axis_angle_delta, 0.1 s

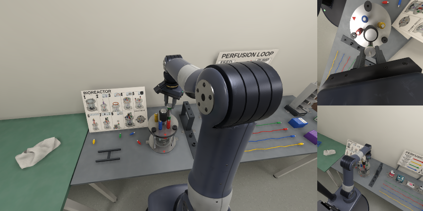R 490 30 315, 0 0 -100, 64 77 0, 31. Base. Head -7 44. Camera 23 144 763, 72 -8 -69, -11 -99 0

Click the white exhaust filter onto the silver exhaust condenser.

position: 0.0 0.0 -0.2; rotation: 0.64 -0.76 0.11 0.1; gripper: 0.0
base: 0.0 0.0 0.0
